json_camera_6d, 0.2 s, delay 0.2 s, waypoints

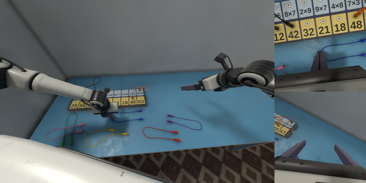R 322 -43 521, -8 2 100, 93 -36 8, 128. L -173 166 615, -2 53 85, 100 -6 6, 2. Base. Head 14 48. Camera 586, 0 -67 -74
{"right": {"position": [0.322, -0.043, 0.521], "rotation": [-0.361, -0.933, -0.006, 0.929, -0.360, 0.084], "gripper": 0.128}, "left": {"position": [-0.173, 0.166, 0.615], "rotation": [-0.079, -0.846, 0.527, 0.997, -0.059, 0.056], "gripper": 0.002}, "base": [0.000, 0.000, 0.000], "head": [0.246, 0.839]}

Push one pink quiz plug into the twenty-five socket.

{"right": {"position": [0.322, -0.043, 0.522], "rotation": [-0.361, -0.932, -0.006, 0.929, -0.360, 0.084], "gripper": 0.128}, "left": {"position": [-0.174, 0.167, 0.614], "rotation": [-0.081, -0.846, 0.527, 0.997, -0.059, 0.057], "gripper": 0.024}, "base": [0.000, 0.000, 0.001], "head": [0.245, 0.839]}
